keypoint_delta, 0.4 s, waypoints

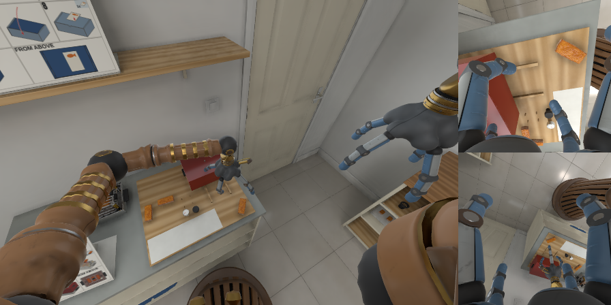R 434 377 298, 0 100 0, -99 0 -12, 195, tips 0 -110 179, 109 0 179, 0 109 179, -109 0 179. L -8 773 472, 0 100 1, 87 0 -49, 195, tips 0 141 158, 60 0 179, 0 -140 161, -60 0 179. Base. Camera 906, 0 75 66, 100 0 0

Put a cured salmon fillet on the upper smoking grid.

R500500500 L563529433516500550483502447t500500500i500500500r500500500 B500500500
